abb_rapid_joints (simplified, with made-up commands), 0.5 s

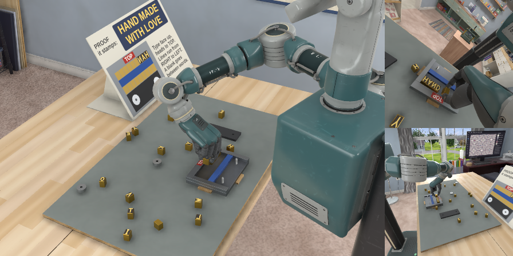R joints 88 20 -103 89 -64 101 51, 422 -32 63, 0 -2 -100, -95 -32 0, 5, tips 15 33 124, 15 61 125, 6 44 65, -10 41 58, -21 41 52. Torso joints 749. Camera -283 707 885, 59 -57 -58, -70 -72 0
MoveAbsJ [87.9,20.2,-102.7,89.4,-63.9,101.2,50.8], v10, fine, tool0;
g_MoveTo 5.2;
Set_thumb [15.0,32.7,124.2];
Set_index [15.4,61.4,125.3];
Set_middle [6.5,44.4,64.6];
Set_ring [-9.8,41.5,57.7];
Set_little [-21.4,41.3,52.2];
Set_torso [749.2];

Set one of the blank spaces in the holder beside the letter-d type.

MoveAbsJ [86.7,20.9,-103.6,88.2,-65.1,100.9,49.3], v40, fine, tool0;
g_MoveTo 0.0;
Set_thumb [16.0,39.9,122.5];
Set_index [16.3,54.6,123.4];
Set_middle [6.4,44.4,64.4];
Set_ring [-10.0,40.9,58.2];
Set_little [-21.0,41.3,52.0];
